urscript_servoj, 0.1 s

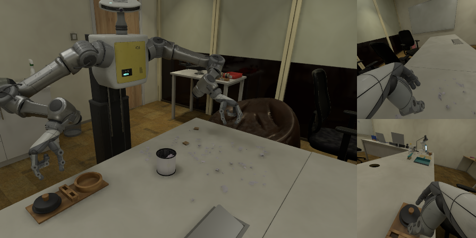R joints -28 59 3 130 11 -87 126, 380 -611 875, 40 -2 -92, -5 -100 0, 34, tips 13 16 134, 16 85 136, 7 47 80, -11 43 71. L joints 63 49 -82 113 20 -78 134, 693 128 923, 31 -31 -90, -81 -59 -8, 38, tips 14 -23 134, 26 -78 135, 7 -78 135, -11 -44 71. Torso joints 730. Base. Camera 1160 -887 1365, -57 73 -37, 78 62 2
servoj([-0.4910, 1.0311, 0.0605, 2.2621, 0.1926, -1.5247, 2.2005]) # right
rq_move(172) # right
set_thumb([0.013, 0.016, 0.134]) # right
set_index([0.016, 0.085, 0.136]) # right
set_middle([0.007, 0.047, 0.080]) # right
set_ring([-0.011, 0.043, 0.071]) # right
servoj([1.0978, 0.8599, -1.4345, 1.9749, 0.3522, -1.3644, 2.3473]) # left
rq_move(160) # left
set_thumb([0.014, -0.023, 0.134]) # left
set_index([0.026, -0.078, 0.135]) # left
set_middle([0.007, -0.078, 0.135]) # left
set_ring([-0.011, -0.044, 0.071]) # left
set_torso([0.730])
set_base([0.000, 0.000, 0.0000])

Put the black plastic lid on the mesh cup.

servoj([-0.4892, 1.0117, 0.0650, 2.1625, 0.1836, -1.4771, 2.2105]) # right
set_index([0.016, 0.086, 0.136]) # right
servoj([1.0984, 0.8595, -1.4345, 1.9738, 0.3533, -1.3647, 2.3466]) # left
set_index([0.026, -0.077, 0.135]) # left
set_middle([0.007, -0.079, 0.135]) # left
set_base([0.000, 0.000, 0.0002])
